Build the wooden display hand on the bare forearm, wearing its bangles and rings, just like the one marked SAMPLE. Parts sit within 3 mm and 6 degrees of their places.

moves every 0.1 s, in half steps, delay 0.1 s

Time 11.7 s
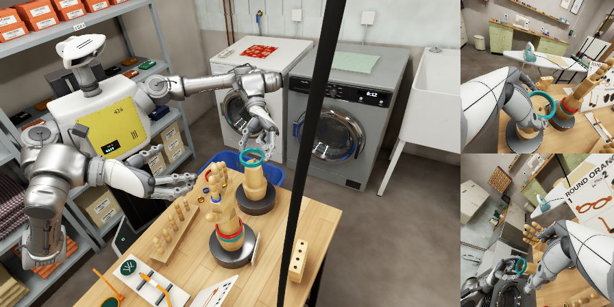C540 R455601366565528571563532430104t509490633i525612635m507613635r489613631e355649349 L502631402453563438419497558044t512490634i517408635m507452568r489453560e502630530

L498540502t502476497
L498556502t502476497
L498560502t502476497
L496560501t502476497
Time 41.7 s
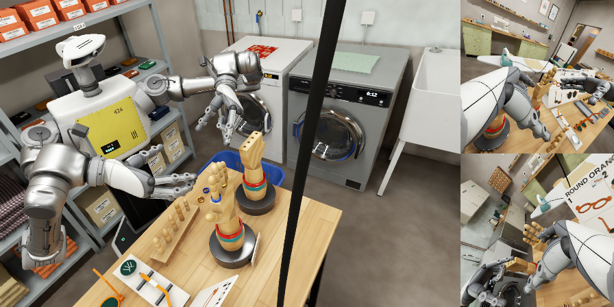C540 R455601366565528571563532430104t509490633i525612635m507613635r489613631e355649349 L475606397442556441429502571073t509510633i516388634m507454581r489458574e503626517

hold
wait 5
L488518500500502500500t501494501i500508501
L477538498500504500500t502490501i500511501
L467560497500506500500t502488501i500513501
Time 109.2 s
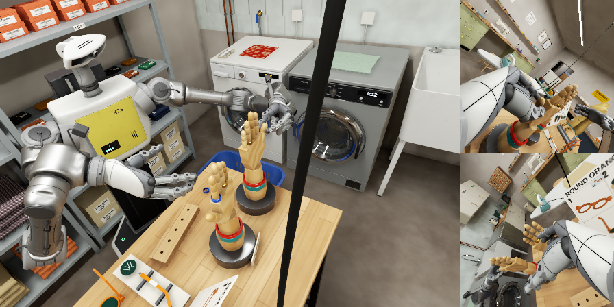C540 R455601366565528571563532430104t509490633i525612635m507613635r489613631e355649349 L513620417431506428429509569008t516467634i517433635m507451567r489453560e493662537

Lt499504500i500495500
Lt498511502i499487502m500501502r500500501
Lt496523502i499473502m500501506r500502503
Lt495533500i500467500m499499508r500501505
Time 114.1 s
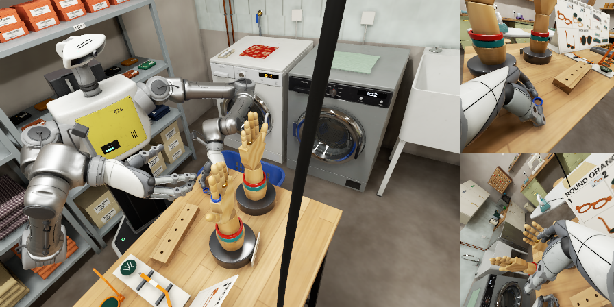C540 R455601366565528571563532430104t509490633i525612635m507613635r489613631e355649349 L456681414449576459437499578011t517468622i518429623m507453580r489456571e498649536

Lt500496499m500500497r500500497
Lt500498500i500502500m500500497r500500497
Li500501500m500500497r500500497
Lm500500497r500499498
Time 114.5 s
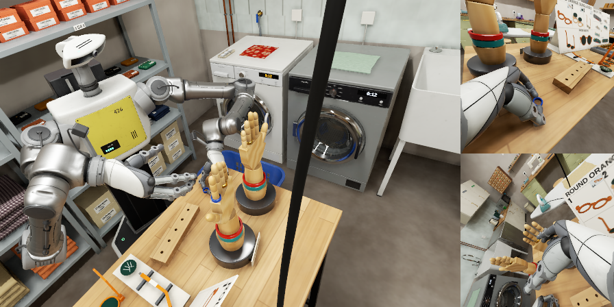C540 R455601366565528571563532430104t509490633i525612635m507613635r489613631e355649349 L456681414449576459437499578009t517467621i518431623m507453575r489456567e498649536

L498498498m500500499
L498492498i500502500
L496482501
L496474503
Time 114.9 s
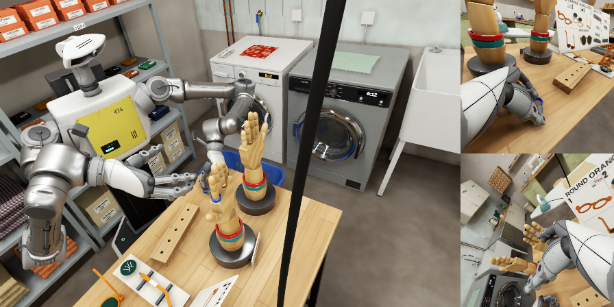C540 R455601366565528571563532430104t509490633i525612635m507613635r489613631e355649349 L456681414449576459437499578009t517467622i518431623m507453573r489455565e498649535

L498468502i501503499
L504458501
L509444503
L517424507
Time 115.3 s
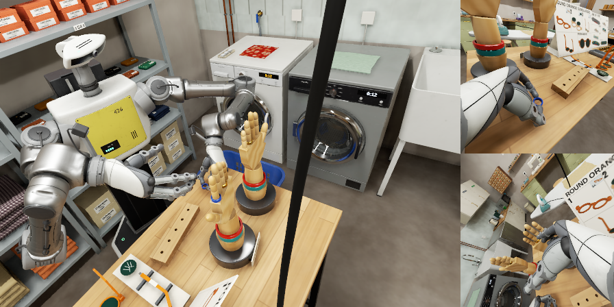C540 R455601366565528571563532430104t509490633i525612635m507613635r489613631e355649349 L457674414449576459437499578009t517467622i518431624m507453573r489455565e499645535

L526408510
L533400515
L537398518
L542398520t500497499i500503499
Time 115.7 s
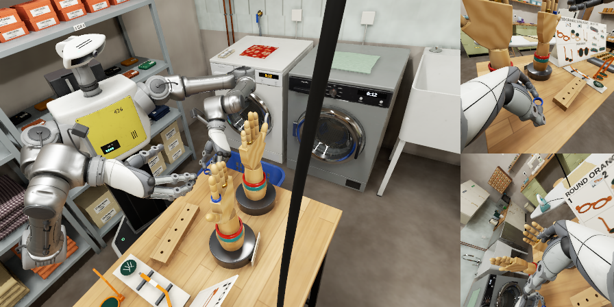C540 R455601366565528571563532430104t509490633i525612635m507613635r489613631e355649349 L462656416449576459437499578009t517467622i519431624m507453573r489455565e500634538

L542398520t500496499i500504498r500500499
L544400521m500500499
L544400521t501495499i501505498m500500498r500499498
L546400519m500499497r500499498
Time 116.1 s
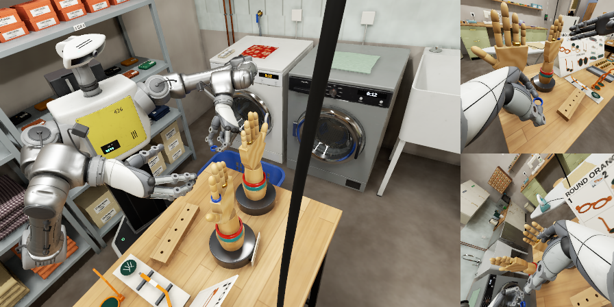C540 R455601366565528571563532430104t509490633i525612635m507613635r489613631e355649349 L472635421449576459437499578009t517467622i518432623m507453573r489455564e499623542

L547400515
L550402510500500498500
L553404503
L559408488
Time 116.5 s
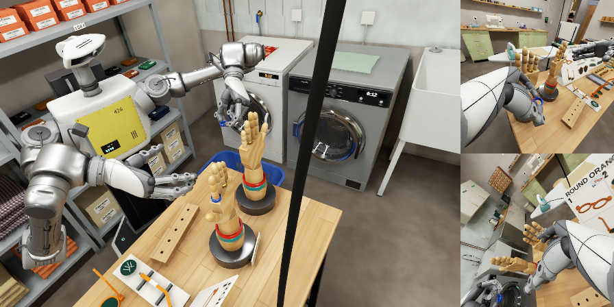C540 R455601366565528571563532430104t509490633i525612635m507613635r489613631e355649349 L483614424449576459437500578009t517467622i518432623m507452570r489454563e499617541

L563418474
L560438456
L556460444
L545480442
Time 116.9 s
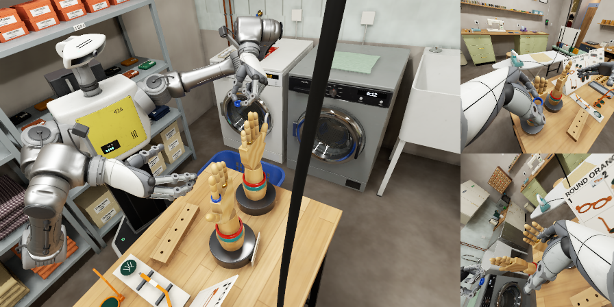C540 R455601366565528571563532429104t509490633i525612635m507613635r489613631e355649349 L496598419449576459438500578009t517467622i518432623m507452570r489454563e501612529

L534496446
L522506460
L512510474
L502506488t500496499i500503499
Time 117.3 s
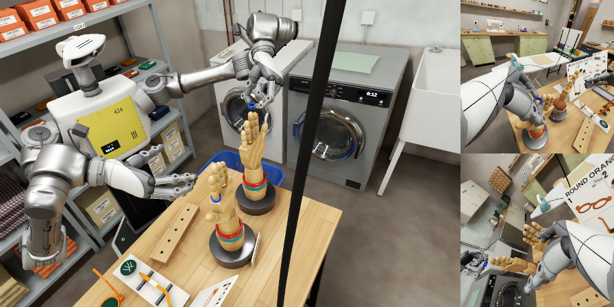C540 R455601366565528571563532430104t509490633i525612635m507613635r489613631e355649349 L504596409449576460438499578009t517467622i518432623m507452570r489454563e502611516

Lt501497500i500502500m500500501
Lm500501502r500501501
Lr500501502
L498500500m500501502
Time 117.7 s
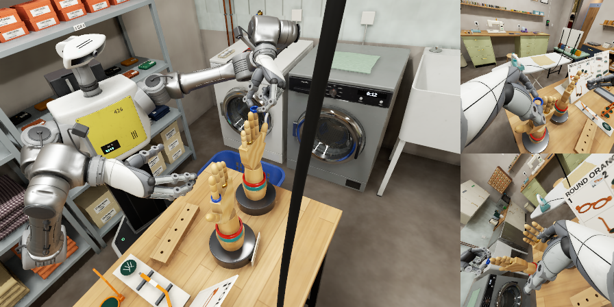C540 R455601366565528571563532430104t509490633i525612635m507613635r489613631e355649349 L505596407449576459437500578009t517467622i518431624m507452571r489455563e503612515

L498502500499500506500
L498504500498500511500
L498506500500500510500
L498508500499500508500
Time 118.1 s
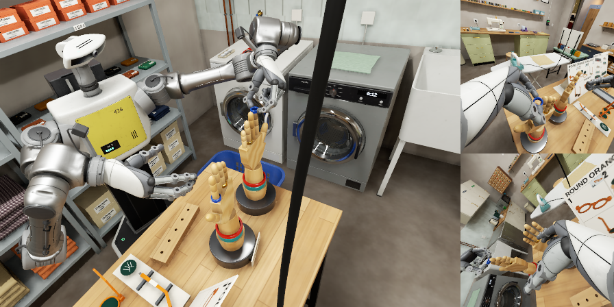C540 R455601366565528571563532430104t509490633i525612635m507613635r489613631e355649349 L505597407447574459437498578008t517467623i518431624m507453573r489455564e503613515

L498510500
L496514501
L496520501
L496528501
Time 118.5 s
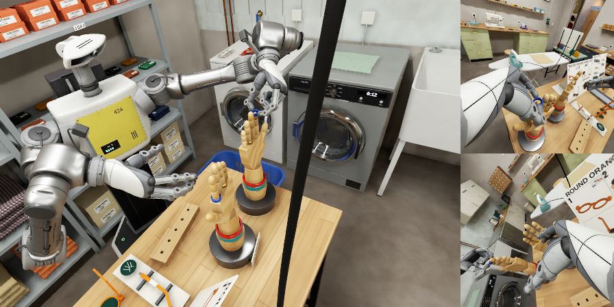C540 R455601366565528571563532430104t509490633i525612635m507613635r489613631e355649349 L505600407444572458437496578008t517467623i518431624m507453573r489455564e503615516

L498532500
L498536500
L498534500
L496534503
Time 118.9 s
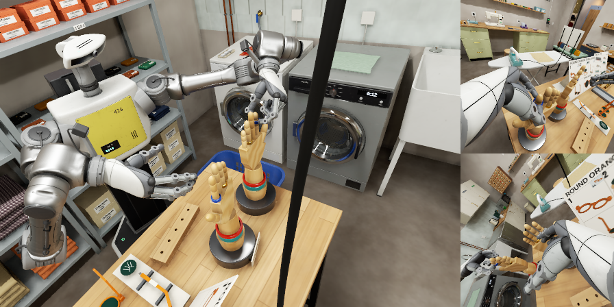C540 R455601366565528571563532430104t509490633i525612635m507613635r489613631e355649349 L505607407444572458437496578008t517467623i518431624m507453573r489455564e503619518

L496532503
L496528501
L496522501
L498512500
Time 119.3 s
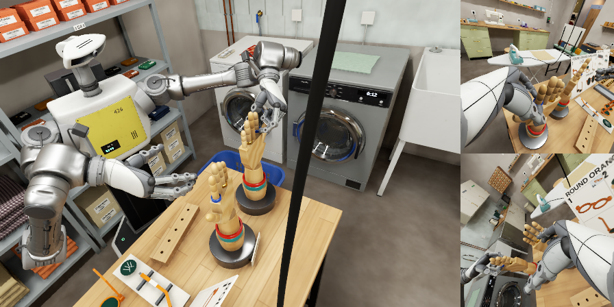C540 R455601366565528571563532430104t509490633i525612635m507613635r489613631e355649349 L505614407444572458437496578008t517467623i518431624m507453573r489455564e503623520

L498506500
hold
hold
L496498501t500499499i500502499
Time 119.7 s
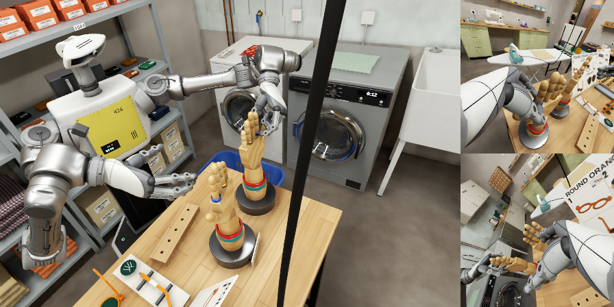C540 R455601366565528571563532430104t509490633i525612635m507613635r489613631e355649349 L506616407444572458437496578008t517467622i518431624m507453573r489455564e503624521

L496496501t500501500i500501500
Li500499500
hold
Lt500501500i500498500
Li500498500
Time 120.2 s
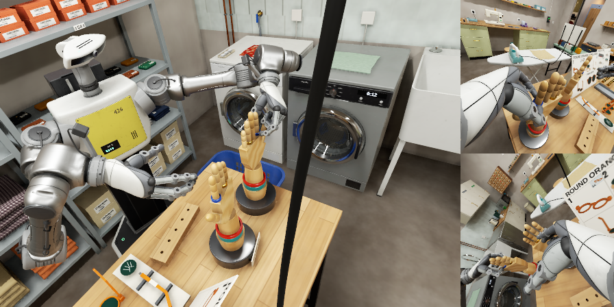C540 R455601366565528571563532430104t509490633i525612635m507613635r489613631e355649349 L505616407444572458437496578010t517468622i518430624m507453573r489455564e503624521

L498494500t500502500
L498476500i500500499m500500503r500501502
L496458501i500501500m500500505r500501504
L494446499m500500505r500501505
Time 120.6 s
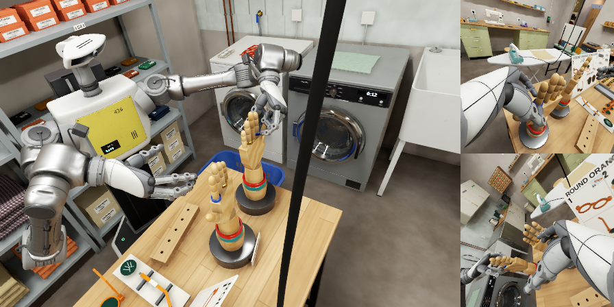C540 R455601366565528571563532430104t509490633i525612635m507613635r489613631e355649349 L506614407444572458437496578012t516469622i518428624m507453574r489456565e503623520

L494444499m500500504r500500504
L496442501r500500503
L496444501t500501500i500499500
L498452502t499504500i499495500m500500501
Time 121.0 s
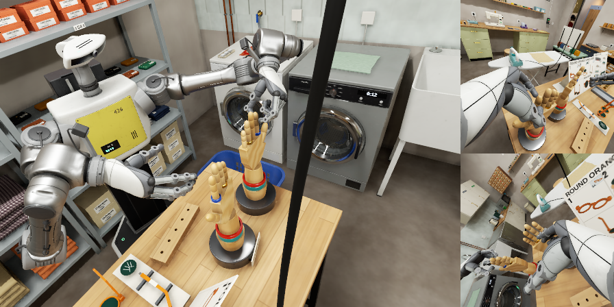C540 R455601366565528571563532430104t509490633i525612635m507613635r489613631e355649349 L505603407444572458437496578012t516470622i518429624m507453579r489456570e503617517

L503462506t499508500i499492500
L517466519t498510500i498490500
L536462535t498511503i499489503
L550458547t498510506i500489507
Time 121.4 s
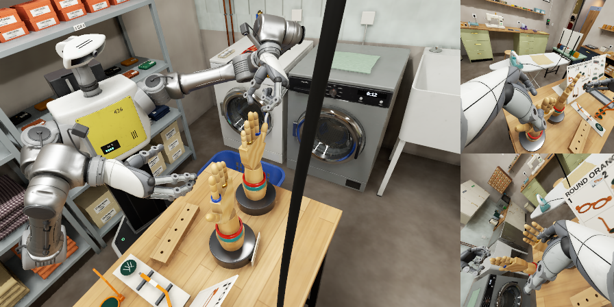C540 R455601366565528571563532430104t509490633i525612635m507613635r489613631e355649349 L507594409444572458437496578023t515477623i517421624m507453580r489456571e503612515

L554456548t497512509i500489509
L545462539t498510507i500493507
L531474527t499505504
L514486514
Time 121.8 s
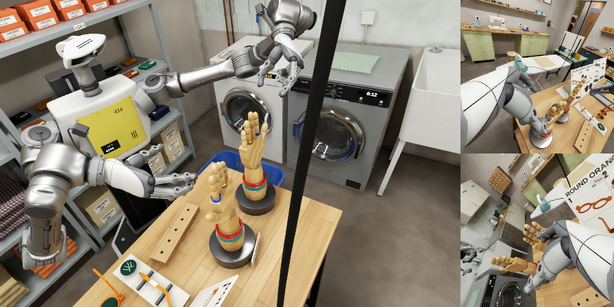C540 R455601366565528571563532430104t509490633i525612635m507613635r489613631e355649349 L519586418444571458437496578045t512491632i516407634m507453580r489456571e502608516

hold
hold
hold
hold
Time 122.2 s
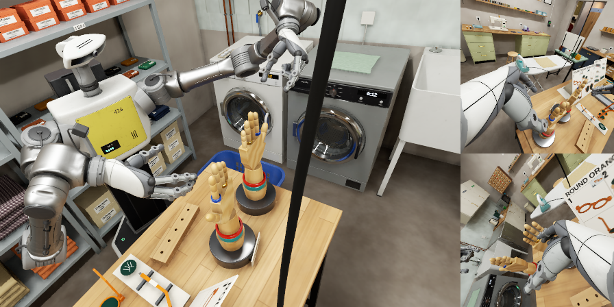C540 R455601366565528571563532430104t509490633i525612635m507613635r489613631e355649349 L521585420444571458437496578046t512492633i516406635m507453580r489456571e502606516

hold
hold
hold
hold
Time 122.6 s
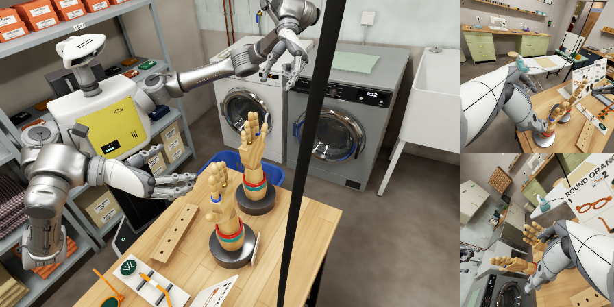C540 R455601366565528571563532430104t509490633i525612635m507613635r489613631e355649349 L521585420444572458437496578046t512492633i516406635m507453580r489456571e502606516

hold
hold
hold
hold
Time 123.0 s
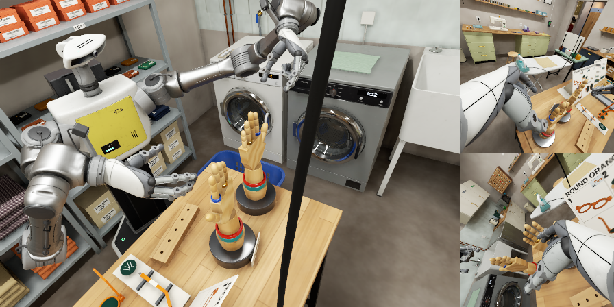C540 R455601366565528571563532430104t509490633i525612635m507613635r489613631e355649349 L521585420444572458437496578046t512492633i516406635m507453580r489456571e502606516

done
